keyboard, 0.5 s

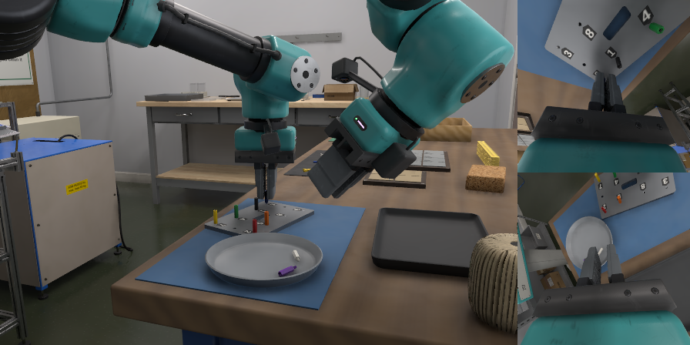R 81 128 521, -61 73 31, 65 23 73, 14. L 9 193 727, -1 100 0, -99 -1 13, 5. Camera 224, 0 22 98, 100 2 0

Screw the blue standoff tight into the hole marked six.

R> x1 L> e34
